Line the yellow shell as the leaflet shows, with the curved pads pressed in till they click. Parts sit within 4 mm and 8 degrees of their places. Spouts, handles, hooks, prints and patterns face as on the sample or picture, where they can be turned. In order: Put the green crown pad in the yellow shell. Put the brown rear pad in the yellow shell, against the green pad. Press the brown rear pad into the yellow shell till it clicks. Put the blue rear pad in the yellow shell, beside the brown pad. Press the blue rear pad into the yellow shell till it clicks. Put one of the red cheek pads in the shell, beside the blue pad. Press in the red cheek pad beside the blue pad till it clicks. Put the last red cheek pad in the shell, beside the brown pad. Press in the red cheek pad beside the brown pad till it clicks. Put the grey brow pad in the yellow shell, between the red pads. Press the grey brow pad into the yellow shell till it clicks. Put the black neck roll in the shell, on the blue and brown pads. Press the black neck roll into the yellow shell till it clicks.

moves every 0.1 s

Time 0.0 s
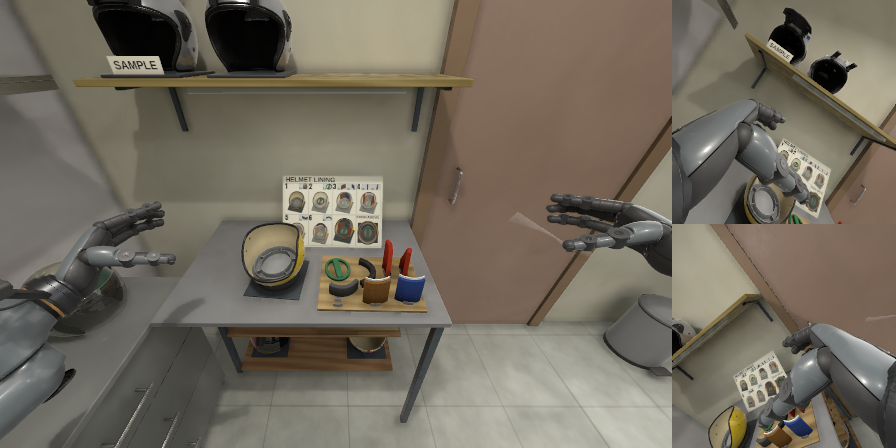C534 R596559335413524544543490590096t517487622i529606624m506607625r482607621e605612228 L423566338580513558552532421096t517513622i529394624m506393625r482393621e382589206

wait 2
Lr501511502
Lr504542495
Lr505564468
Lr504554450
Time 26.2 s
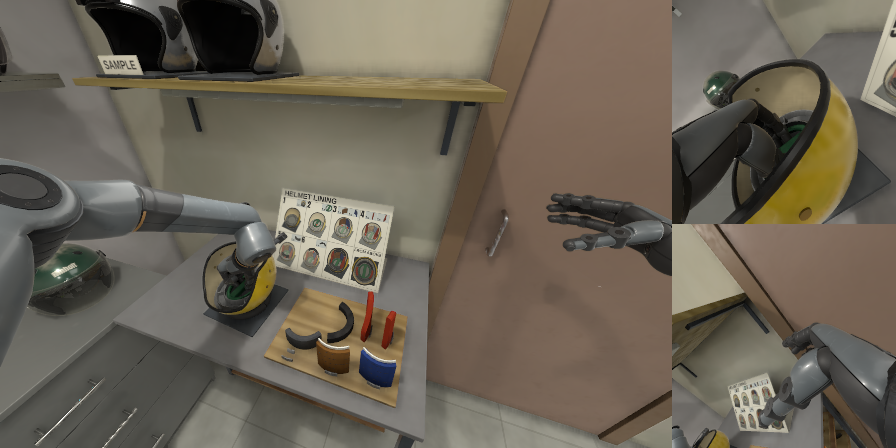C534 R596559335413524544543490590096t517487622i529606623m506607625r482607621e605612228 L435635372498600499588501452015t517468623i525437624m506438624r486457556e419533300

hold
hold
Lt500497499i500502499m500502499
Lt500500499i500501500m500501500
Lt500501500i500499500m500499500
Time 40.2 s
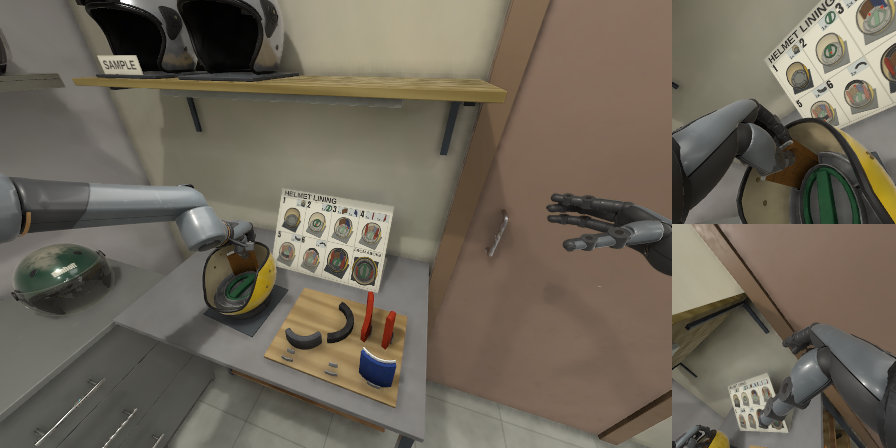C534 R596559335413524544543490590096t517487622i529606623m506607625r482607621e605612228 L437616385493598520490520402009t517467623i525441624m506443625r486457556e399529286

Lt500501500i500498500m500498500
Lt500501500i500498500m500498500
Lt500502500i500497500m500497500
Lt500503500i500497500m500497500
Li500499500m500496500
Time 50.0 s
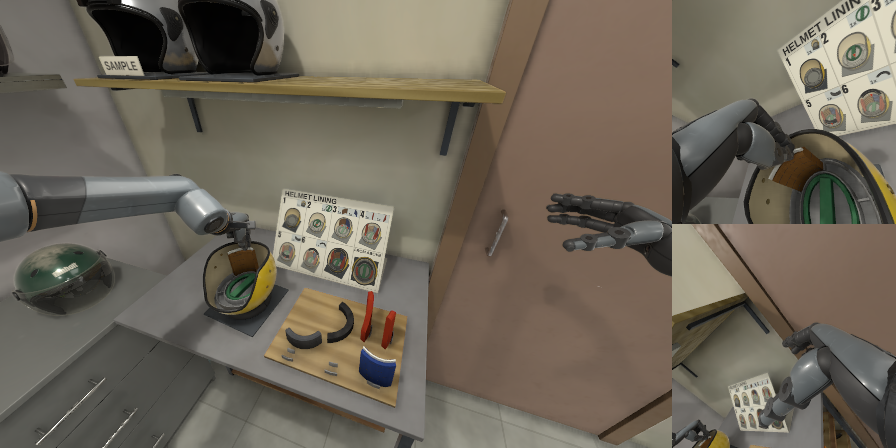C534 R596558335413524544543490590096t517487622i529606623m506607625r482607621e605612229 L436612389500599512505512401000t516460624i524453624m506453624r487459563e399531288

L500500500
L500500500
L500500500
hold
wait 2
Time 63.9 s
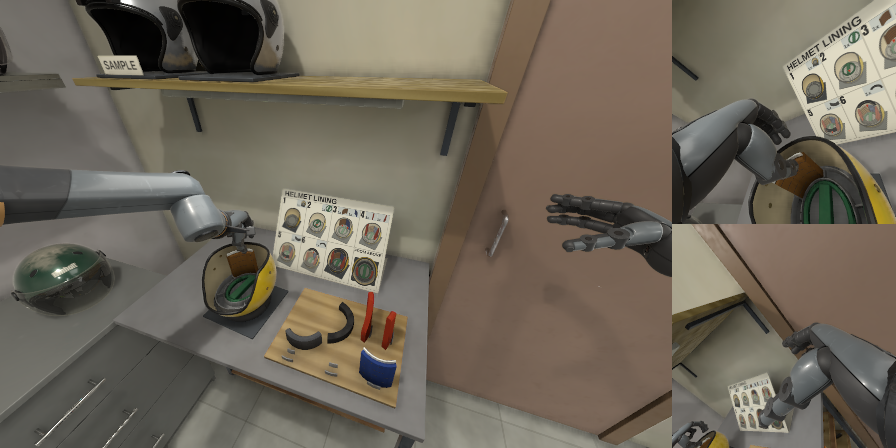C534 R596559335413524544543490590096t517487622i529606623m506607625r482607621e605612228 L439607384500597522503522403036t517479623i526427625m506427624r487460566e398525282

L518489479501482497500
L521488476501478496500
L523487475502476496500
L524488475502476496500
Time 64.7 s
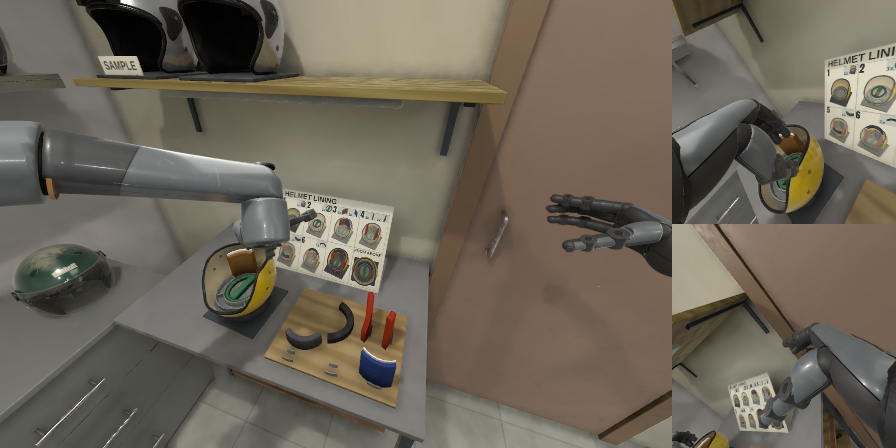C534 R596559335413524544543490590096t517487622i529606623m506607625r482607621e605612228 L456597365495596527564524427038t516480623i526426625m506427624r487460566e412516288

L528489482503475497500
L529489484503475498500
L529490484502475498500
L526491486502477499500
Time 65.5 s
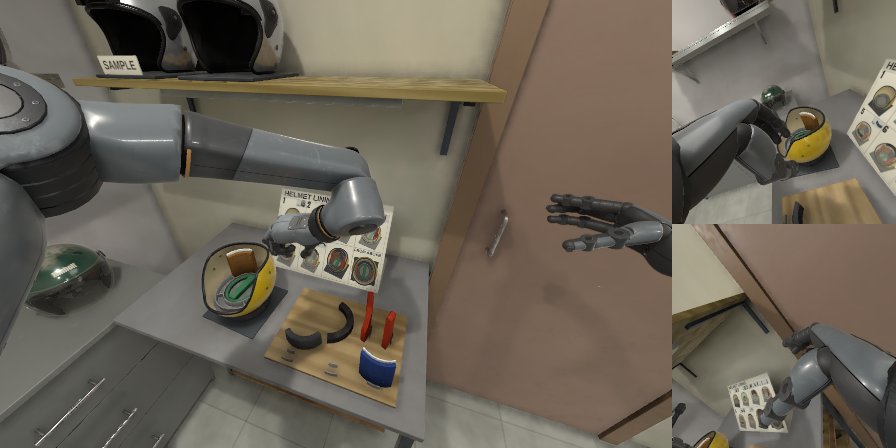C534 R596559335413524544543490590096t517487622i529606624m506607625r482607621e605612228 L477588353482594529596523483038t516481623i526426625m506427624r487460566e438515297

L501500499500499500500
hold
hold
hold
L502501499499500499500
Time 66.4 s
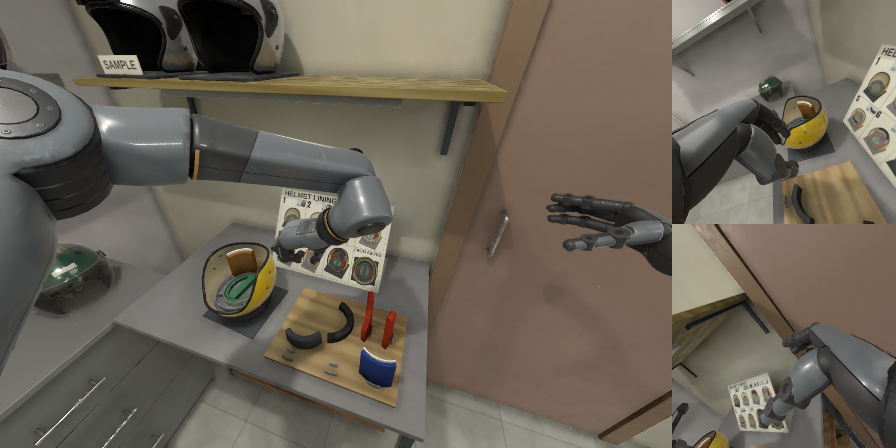C534 R596559335413524544543490590096t517487622i529606623m506607625r482607621e605612228 L483592350491597523597514480038t516481623i526426625m506427624r487460566e439517298

L537517480489505484500e500507504
L543518474486506481500e499510505
L550517468484506477500e500512506
L554514463482504474500e498513506
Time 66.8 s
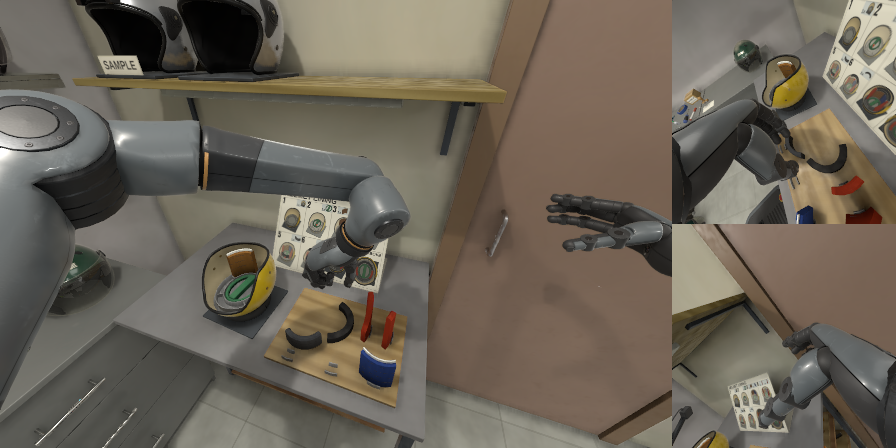C534 R596559335413524544543490590096t517487622i529606623m506607625r482607621e605612228 L503600338519598502595482473038t516481623i526426625m506427624r487460566e440521300

L556510457479503472500e495517507
L555506452477502471500e492521508
L551502448473499470500e487525508
L543498447470496470500e483531508
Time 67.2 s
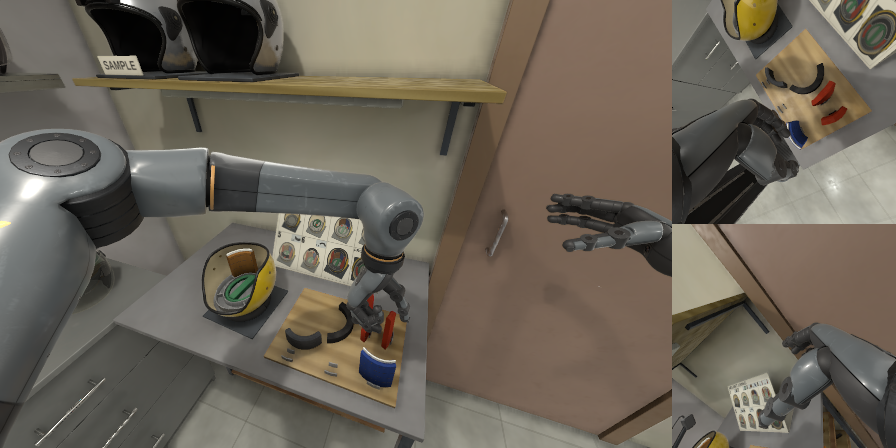C534 R596559335413524544543490590096t517487622i529606623m506607625r482607621e605612228 L527602317557577471577438486038t516481623i526426625m506427624r487460566e437529304

L536493449467493470500e477534506
L531487455465489470500e475539504
L527479465464485471500e472541501
L522474478463481473500e472544498
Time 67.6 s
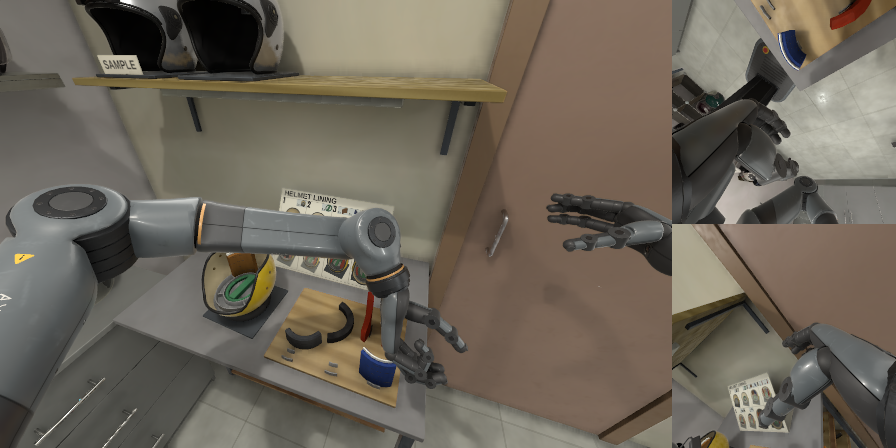C534 R596559335413524544543490590096t517487622i529606623m506607625r482607621e605612229 L542596298583533456548417527038t516481623i526426625m506427624r487460566e428544306

L517472493462477476500e472545495
L511475507461474479500e473545491
L505480522461471482500e471543486
R500500500 L501484536465469486500e476538485
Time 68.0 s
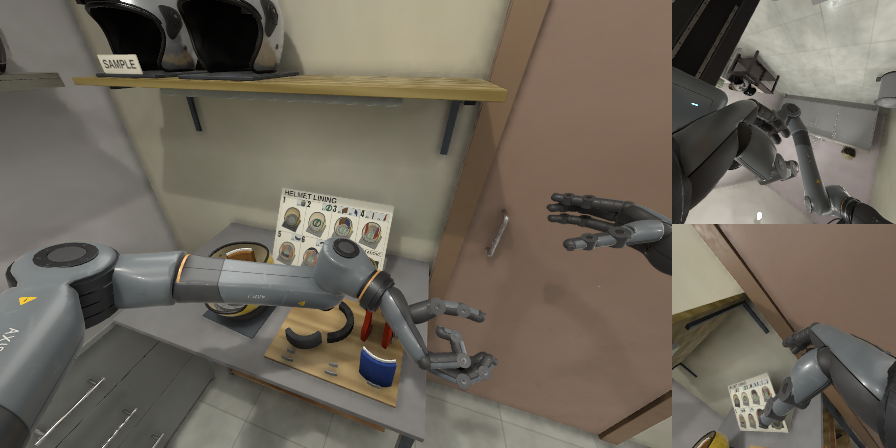C534 R596558335413524544543490590096t517487622i529606624m506607625r482607621e605612228 L549582300598481492496445584038t516481623i526426625m506427624r487460566e417562302

L500485547471467491500e480528486
L500484554479466496500e486516490
L499483555486468501500e491505494
L496486549490472506500e494498497
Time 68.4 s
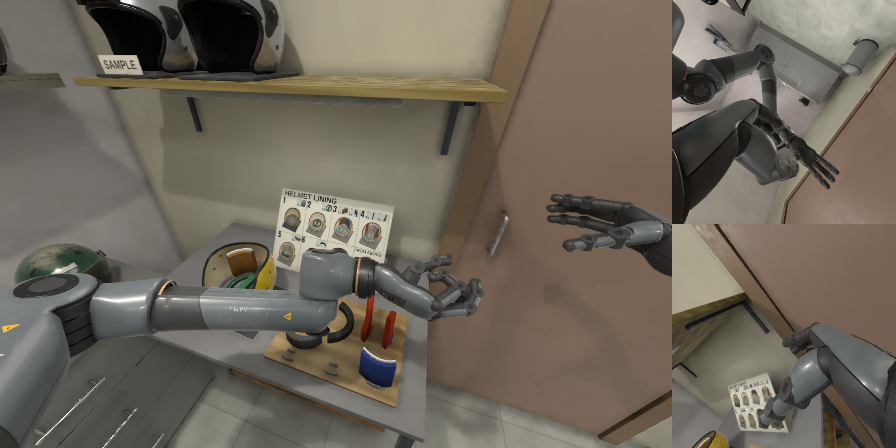C534 R596559335413524544543490590096t517487622i529606623m506607625r482607621e605612228 L550575320589478540456474586038t516481623i526426625m506427624r487460566e411569298

L492491539491476511500
L489498528491480515500e496495499
L487505517492484517500e496495499
L485511503492490520500e499494500
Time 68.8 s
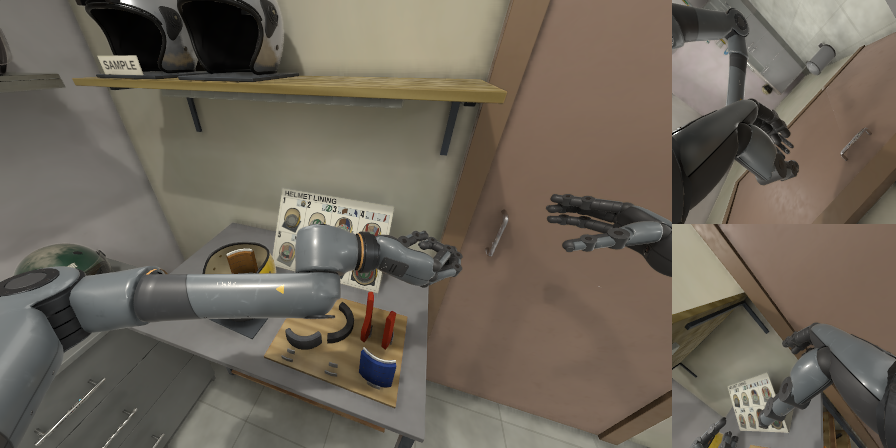C534 R596559335413524544543490590096t517487622i529606623m506607625r482607621e605612228 L545574337571504570433473569038t517481623i526426625m506427624r487460566e409566298

L483513495491494521500e499494500
L482515486491498522500e499495500
L481516479492502522500e498492500
L480515474493505522500e498493500
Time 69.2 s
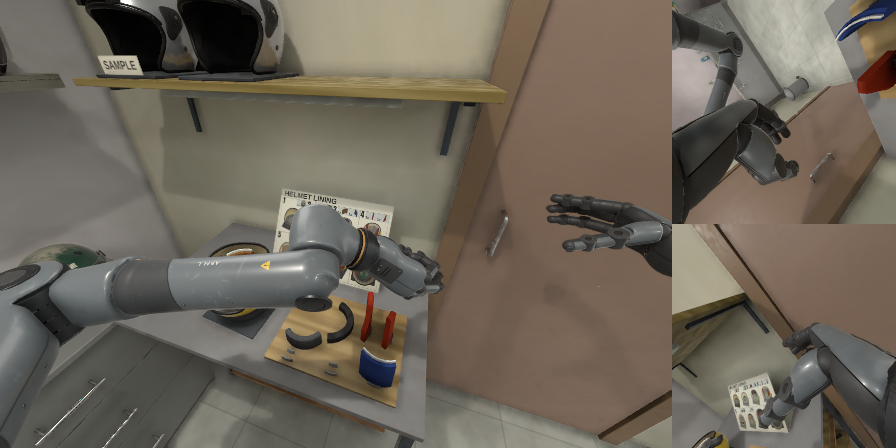C534 R596559335413524544543490590096t517487622i529606623m506607625r482607621e605612228 L537582332563534570442460571038t517481623i526426625m506427624r487460566e408564298

L479513471493507521500e498493500
L478511469494508520500e499494500
L478509469495510519500e501493501
L478507470495511517500e499494500
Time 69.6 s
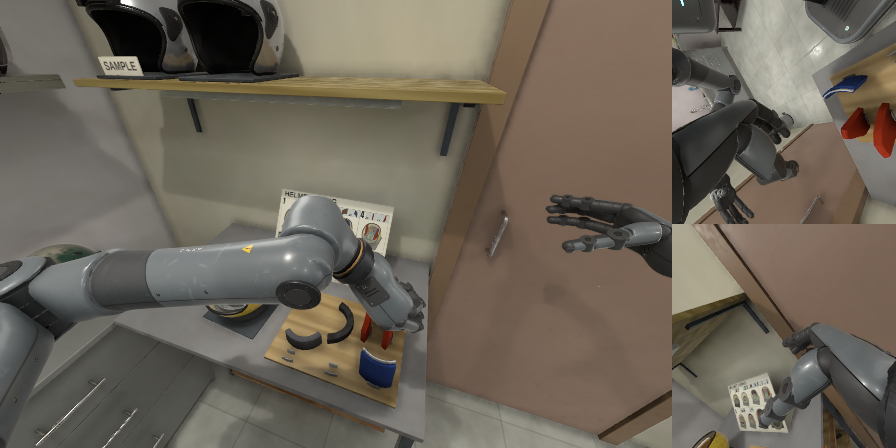C534 R596559335413524544543490590096t517487622i529606623m506607625r482607621e605612228 L528588320558554561461453579038t517481623i526426625m506427624r487460566e407562297

L479506473496510515500e499495500
L480504476497510514500e501496501
L483503480497509512500e500496501
L486501483497508509500e502497501
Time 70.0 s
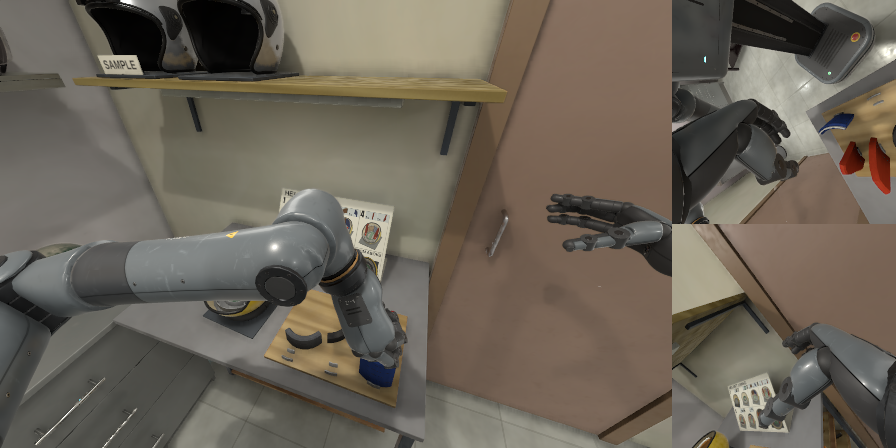C534 R596559335413524544543490590096t517487622i529606623m506607625r482607621e605612228 L519590308553569549486451586038t517481623i526426625m506427624r487460566e407559297

L488501487498506507500
L491501491499504506500
L495499496499502503500
L498500498499501501500
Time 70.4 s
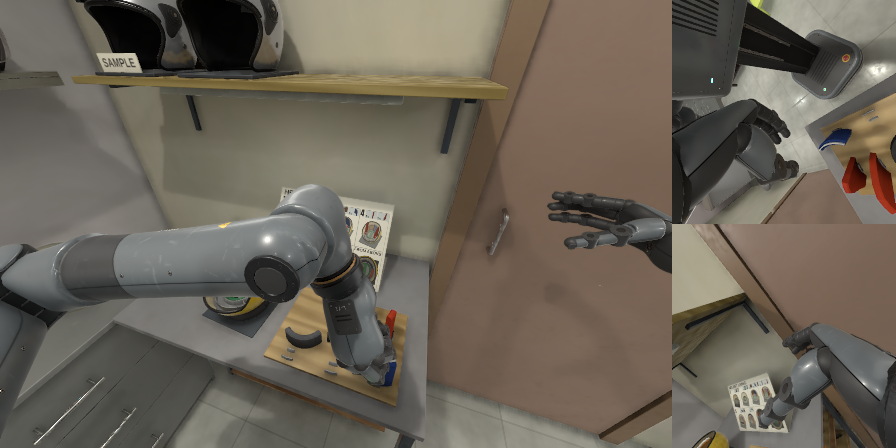C534 R596558335413524544543490590096t517487622i529606623m506607625r482607621e605612229 L514590303550576542498452588038t517481623i526426625m506427624r487460566e407557297

hold
hold
hold
L501499501499500501500
L503502503497501504500
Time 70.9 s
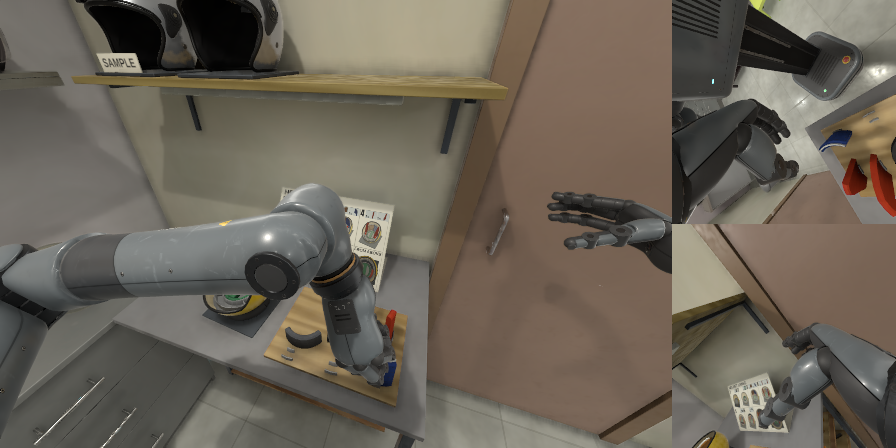C534 R596558335413524544543490590096t517487622i529606623m506607625r482607621e605612229 L514590303549576542498453588038t517481623i526426625m506427624r487460566e407557298

L506507505494502507500
L510515508491502511500
L513523511487502515500
L515529513485501517500
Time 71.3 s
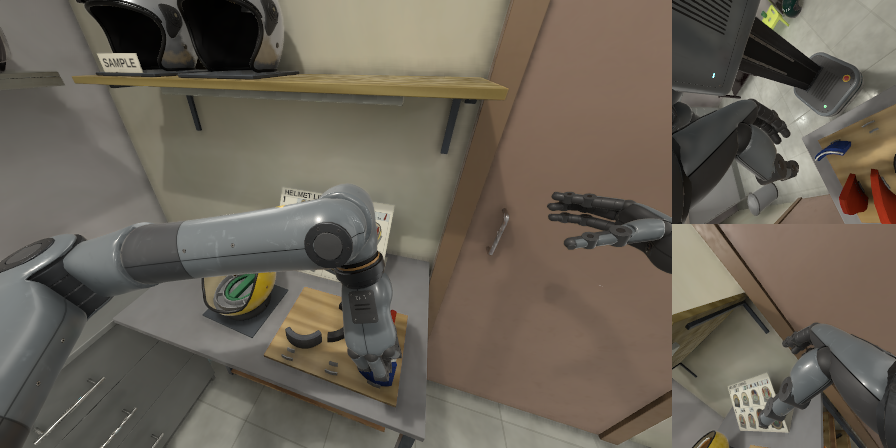C534 R596558335413524544543490590096t517487622i529606623m506607625r482607621e606612229 L517596306537588529508466594038t517481623i526426625m506427624r487460566e419558304

L515532513484501517500
L514534513483500517500
L514535513484499516500
L513532511486498514500
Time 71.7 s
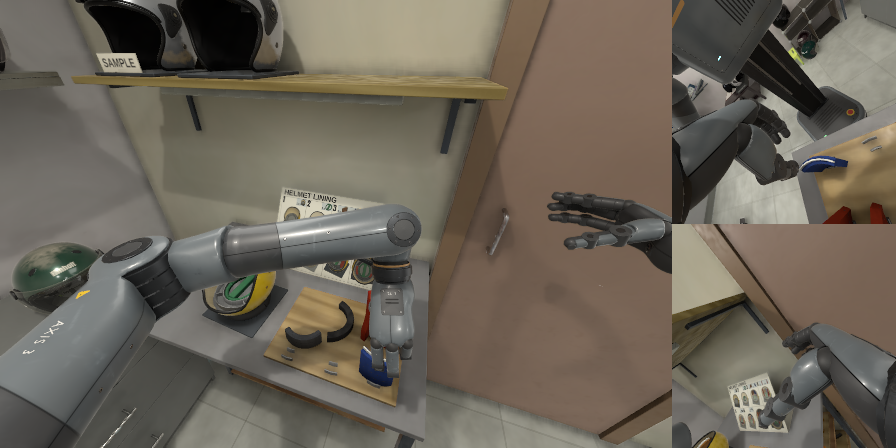C534 R596558335413524544543490590096t517487622i529606623m506607625r482607621e605612229 L523611311512599505514494599038t517481623i526426625m506427624r487460566e440562308

L510527509488498512500e538508499
L506519507492498508500
L503511504496499504500
L501505502498499502500
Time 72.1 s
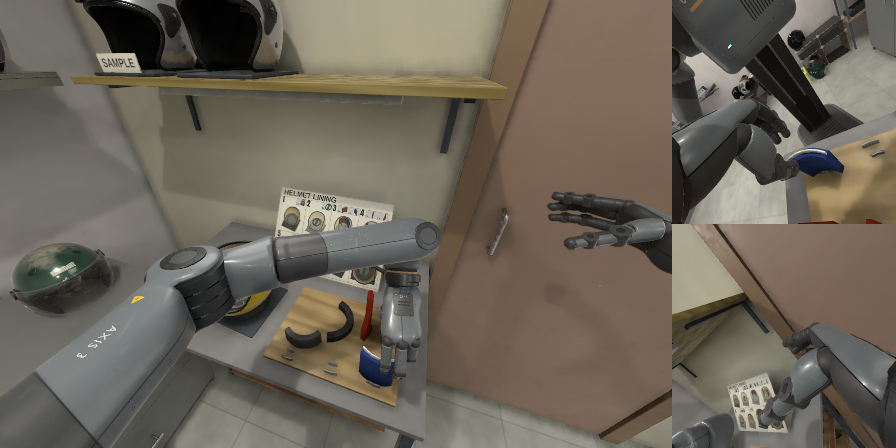C534 R596558335413524544543490590096t517487622i529606623m506607625r482607621e605612229 L525620313499600491511509599038t517481623i526426625m506427624r487460566e453565307

hold
hold
hold
L500503500t500496500i500504500m500505500
L500507501e501497500
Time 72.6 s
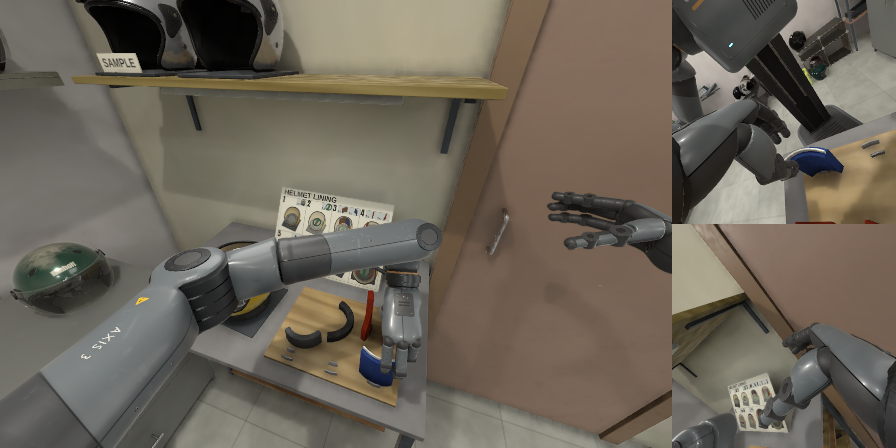C534 R596558335413524544543490590096t517487622i529606623m506607625r482607621e605612229 L526621313498600491511510599037t517480623i526427625m506427625r487460566e453566307

L500513501499500500500t500496500i500505500m500505500e503493500
L500516501t500496500i500505500m500505500
L500514500i500504500m500505500
L500509500i500505500m500505500
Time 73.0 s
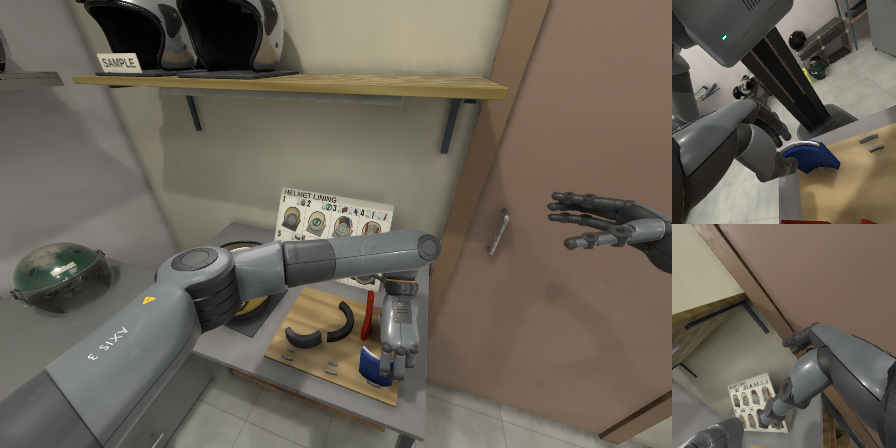C534 R596558335413524544543490590096t517487622i529606623m506607625r482607621e605612229 L526627314498599489511511599025t517475623i525433625m506434625r487460566e455566307

L500504500t500497500i500505500m500505500
Li500505500m500505500
Lt500497500i500505500m500505500
Lt500497500i500505500m500505500
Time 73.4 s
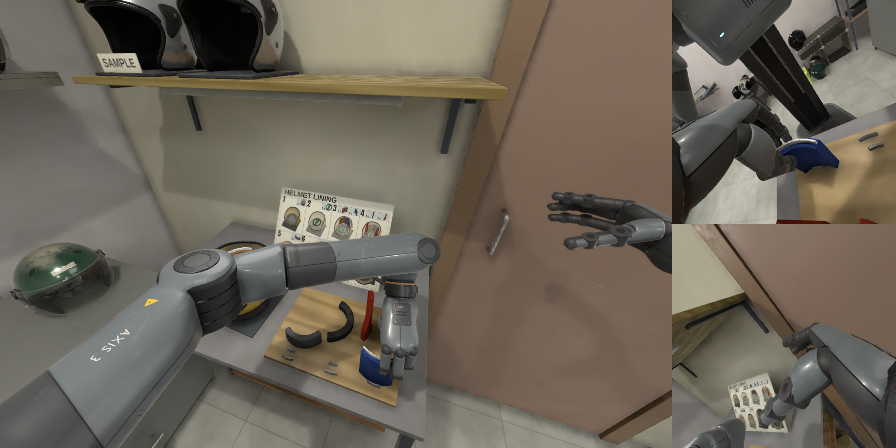C534 R596558335413524544543490590096t517487622i529606623m506607625r482607621e605612229 L526628314498599490511511599017t517473623i525439625m506440625r487460566e455566307

L499500500t500496500i500505500m500505500
Li500505500m500505500
Lt500496501i500505500m500501500
Lt500499500i500501500m500501499
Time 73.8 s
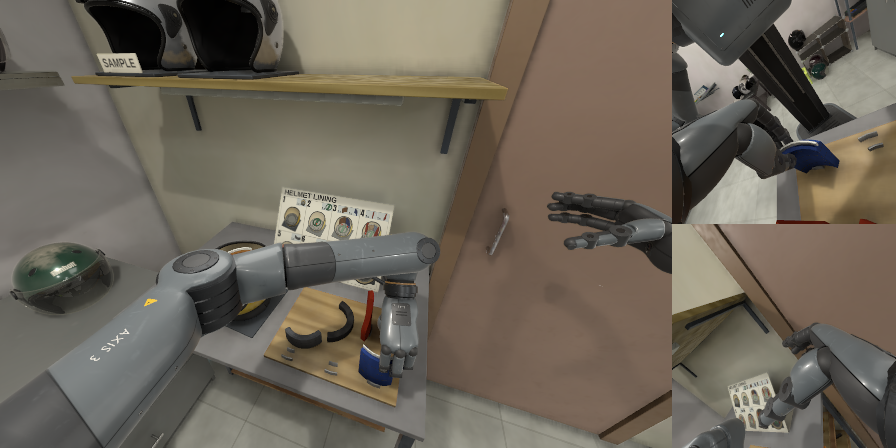C534 R596558335413524544543490590096t517487622i529606623m506607625r482607621e605612229 L526628314498599490511511599010t517471624i524443625m506444625r487460566e455566307

Lt501493498i500503498m500503498r500500499
Lt502487496i500506497m500507497r500500497
L500499500t502484495i499507497m500508496
L500497499r500500497
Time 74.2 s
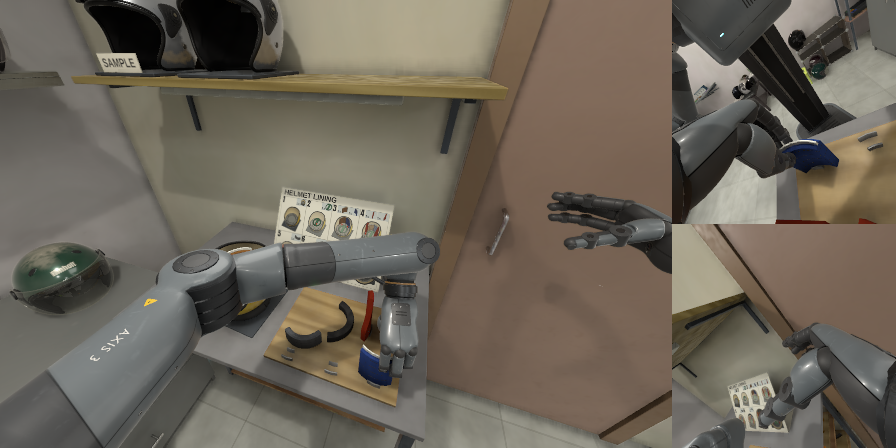C534 R596558335413524544543490590096t517487622i529606623m506607625r482607621e605612229 L525628314498599490511511599008t517469623i524444624m506444624r487460565e455566307

L498493500500499500500i499508498m500508497r500500497
L494490501500497500500i499508497r500500497
L488487503500493500500r500500497
L480486505500489499500
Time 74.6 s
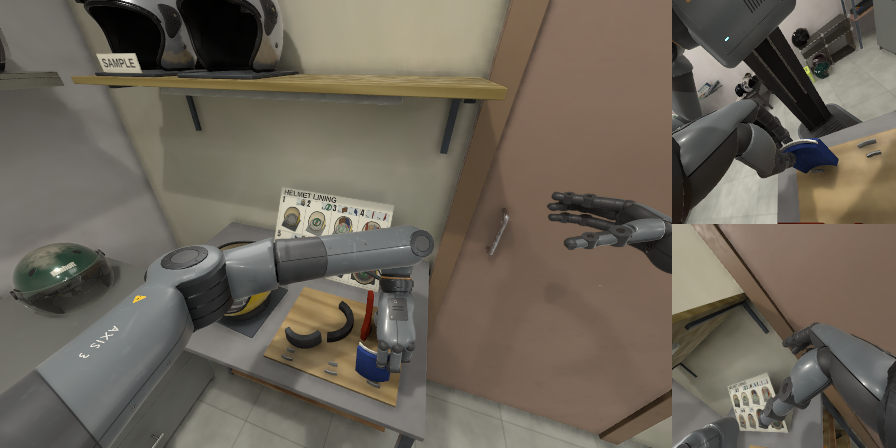C534 R596558335413524544543490590096t517487622i529606623m506607625r482607621e605612229 L523624314499599490505510599007t517469623i524444624m506446625r487460561e450565308

L472485508500485499500r500499497e459492501
L466486509500481500500e453490498
L465487509501479500500e450491494
L466487509501480500500m500506497r500499498e454492491
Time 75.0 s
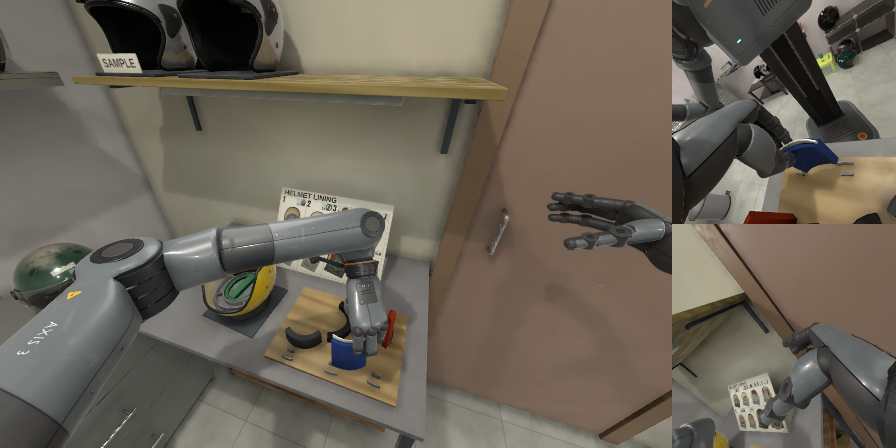C534 R596558335413524544543490590096t517487622i529606623m506607625r482607621e605612229 L510618318502600491479509597007t517469623i524444624m506446624r487459558e430561307

L471489508500483500500e462492490
L478492506500488500500
L487496504500493501500
L495498502
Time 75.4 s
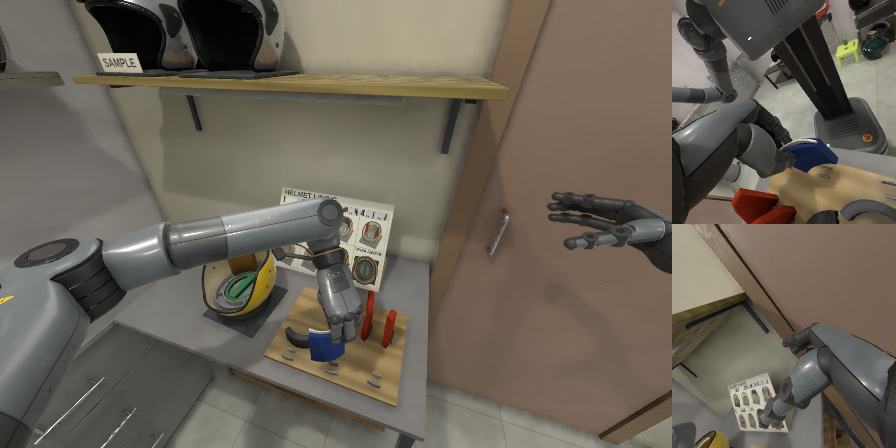C534 R596558335413524544543490590096t517487622i529606623m506607625r482607621e606612229 L500615321504600493460508591007t517468623i524444624m506446624r487458556e418558303

hold
L500499500500500500500
hold
L497499500500498500500
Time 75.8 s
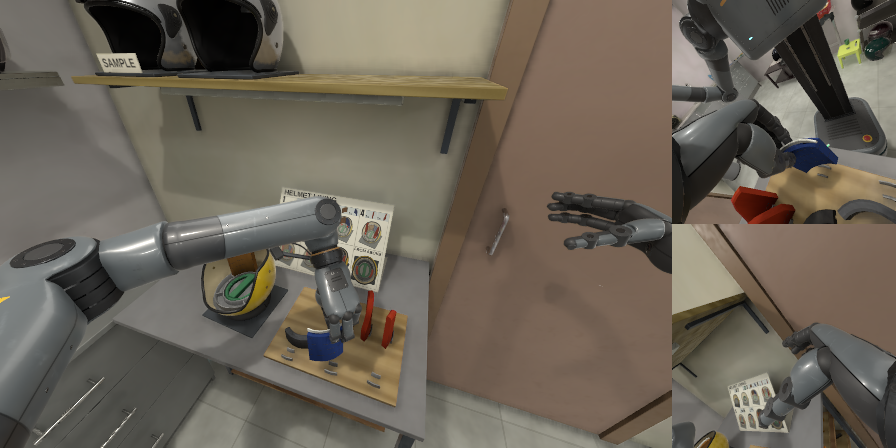C534 R596558335413524544543490590096t517487622i529606623m506607625r482607621e605612229 L500614321503600492460508591007t517468623i524444624m506446624r487458556e417558303

L493497501500495500500
L484494504500491500500
L474490507501486500500
L466488509501481500500
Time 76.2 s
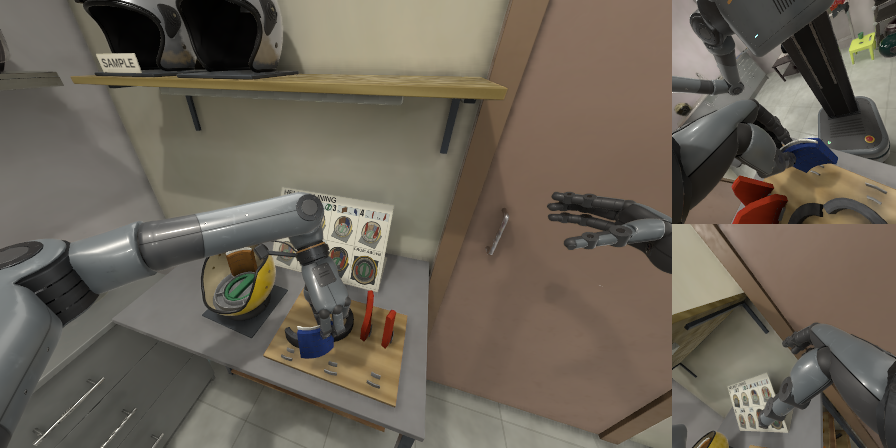C534 R596558335413524544543490590096t517487622i529606623m506607625r482607621e605612229 L493612323504600494448508585007t517468623i524444624m506446624r487458556e409557299

Re500500501 L460486511501478500500e461485474
L457485512501476501500e463483471
L456484512500475501500t501485495r500499500e465483467
L457484513500475501500
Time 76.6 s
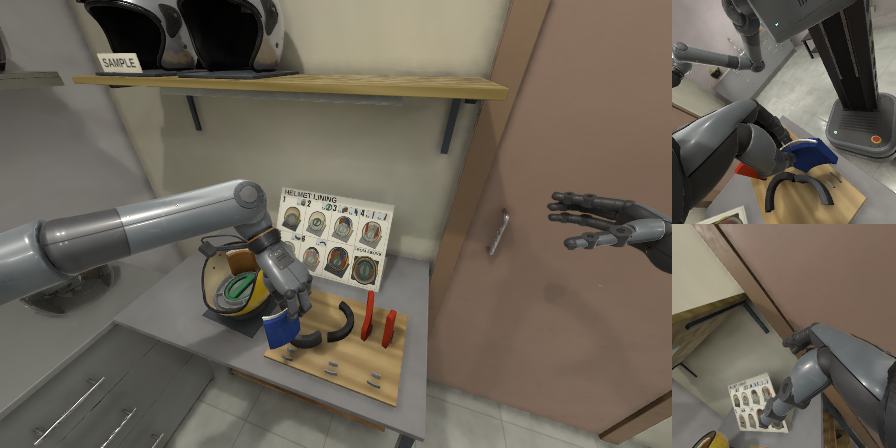C534 R596558335413524544543490590096t517487622i529606623m506607625r482607621e605612229 L475605328505600497421506561007t517468623i524444624m506446624r487458556e393550286

L458485514501475501500
L458485514501475501500
L458485515500476501500
L461487518500476501500
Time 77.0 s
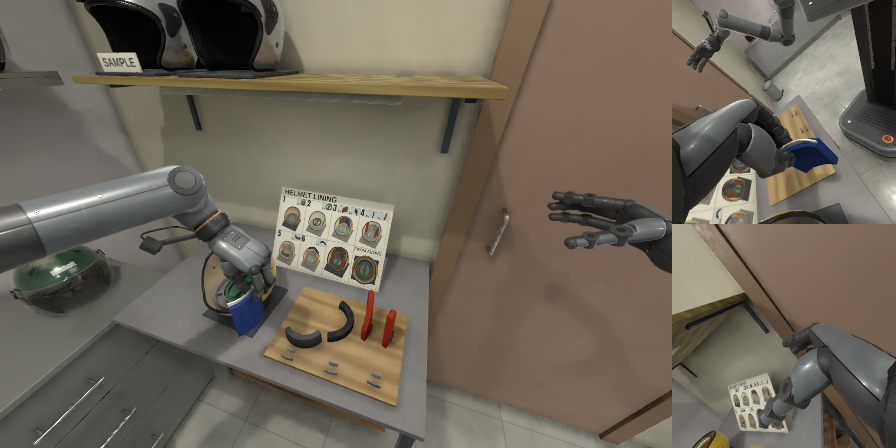C534 R596558335413524544543490590096t517487622i529606623m506607625r482607621e606612229 L459600334504600499405504532007t517468623i524444624m506446624r486457556e383545272

L464489521501477501500
L469492525501479500500
L474497529501482499500e499496497
L481502534502485498500
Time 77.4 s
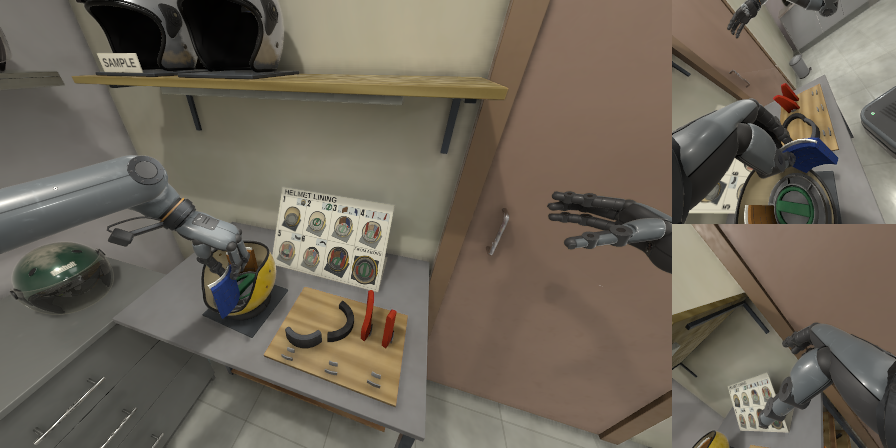C534 R596558335413524544543490590096t517487622i529606624m506607625r482607621e605612229 L444596344504600501400504499007t517468623i524444624m506446624r486457556e381542267

L488506538503487498500
L494511539504487497500
L500513539504486496500
L504514538504484496500
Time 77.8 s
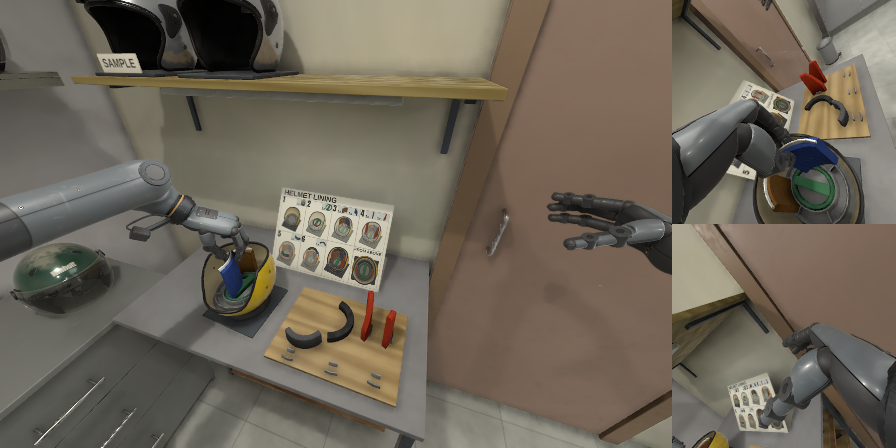C534 R596558335413524544543490590096t517487622i529606623m506607625r482607621e605612229 L440599360508599507403509478006t517468623i524444624m506446624r486457556e383547273

L508515535504481496500e507505512
L510514530505480497500
L510511525504480498500
L509508518503482498500
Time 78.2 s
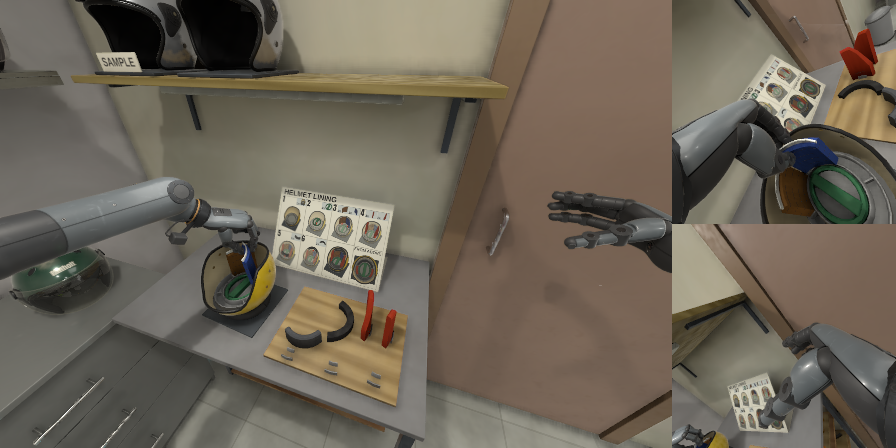C534 R596558335413524544543490590096t517487622i529606623m506607625r482607621e605612229 L443605376510598515415516449006t517468623i524444624m506446624r486457556e386548277

L508506510503486499500
L505504504502490499500
L503504501
L501505499
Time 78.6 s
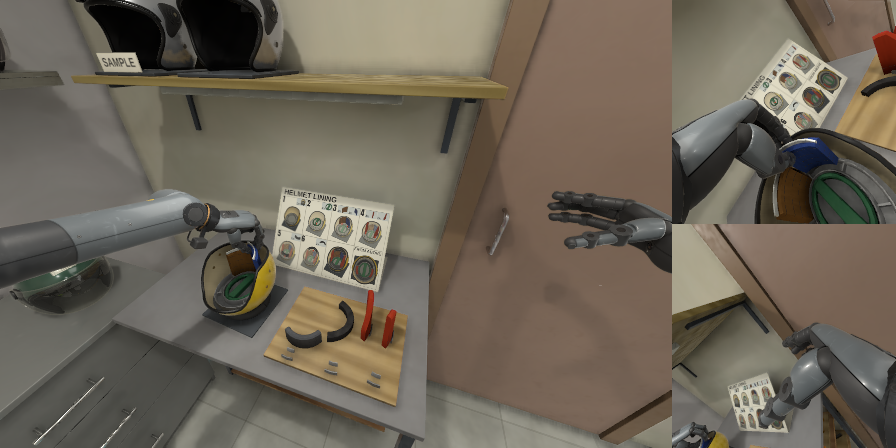C534 R596558335413524544543490590096t517487622i529606623m506607625r482607621e605612229 L445608379509598518424518437006t517468623i524444624m506446624r486457556e386547277

L500505500
L500503500
L500502500
hold
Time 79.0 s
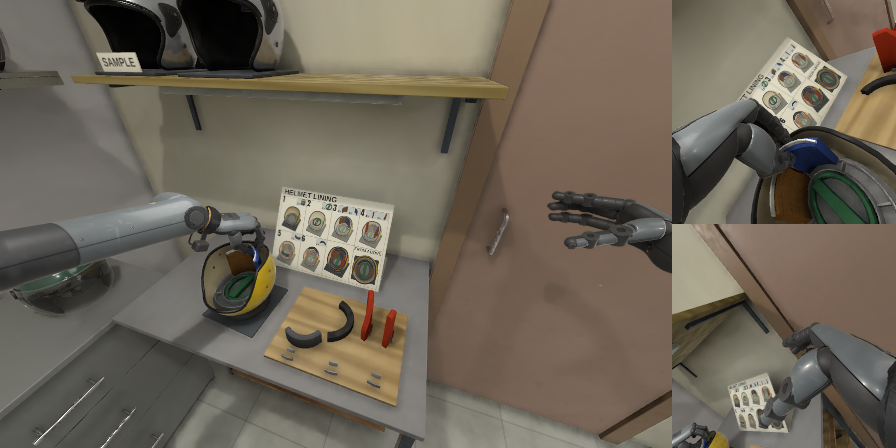C534 R596558335413524544543490590096t517487622i529606623m506607625r482607621e606612229 L445609379509598519424519438006t517468623i524444624m506446624r486457556e386547277

hold
hold
L500501500500499500500
L500503501500498501500
L500503501500498501500
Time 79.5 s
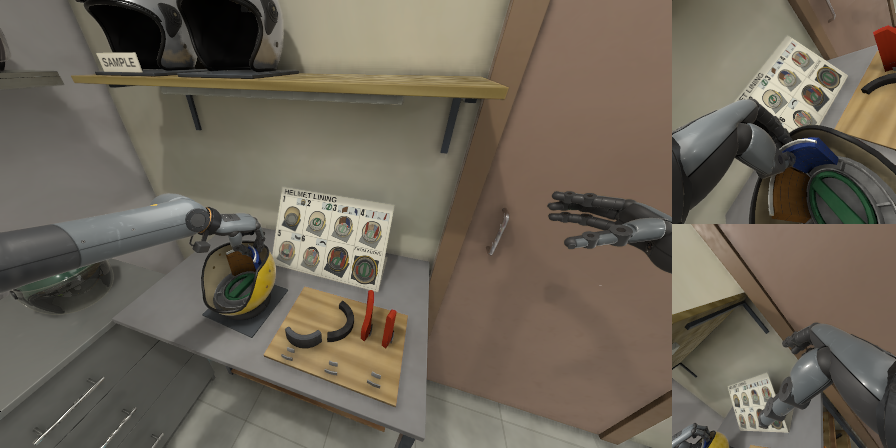C534 R596558335413524544543490590096t517487622i529606623m506607625r482607621e605612229 L445610380508598519425518436006t517468623i524444624m506446624r486457556e386547277

L500503501501498501500
L500504501
L500505501500499500500
L500506500
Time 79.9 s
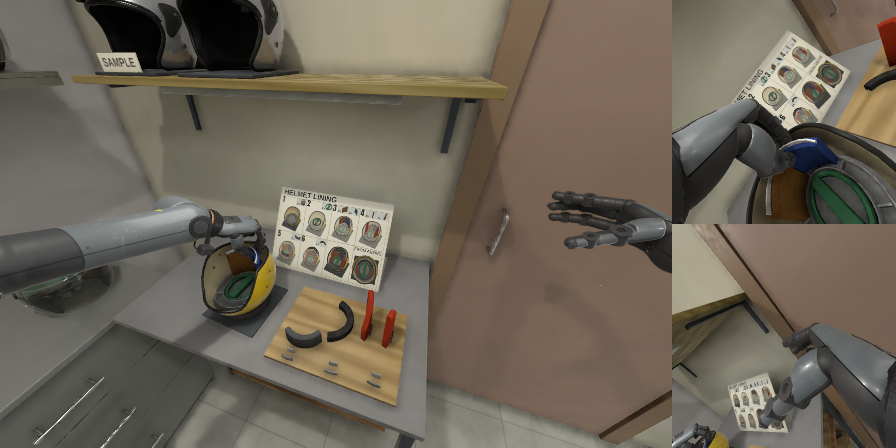C534 R596558335413524544543490590096t517487622i529606623m506607625r482607621e605612229 L445612380507598519426518435006t517468623i524444624m506446624r486457556e386548278

L501505500500501500500
L501503498500504500500
L501501498500506500500
L501501499499504500500
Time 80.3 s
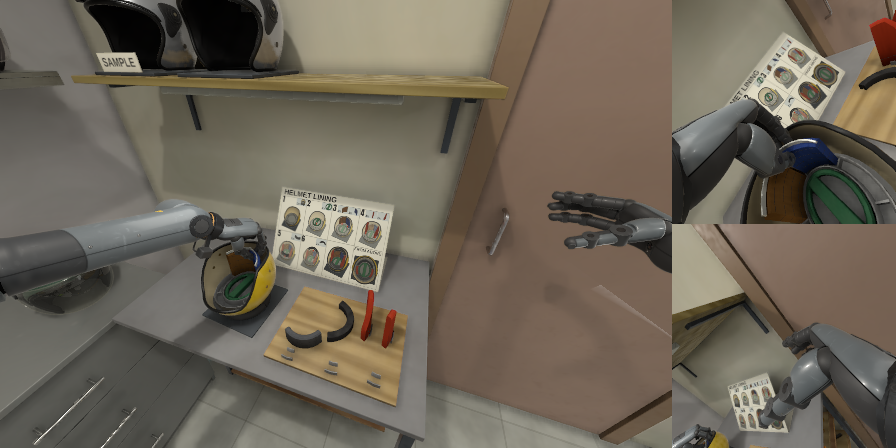C534 R596558335413524544543490590096t517487622i529606623m506607625r482607621e605612229 L446613380508598519423518439006t516468623i524444624m506446624r486457556e386549278

L500502500
L499503502498499499500
L498503503497498498500
L498503503497498498500
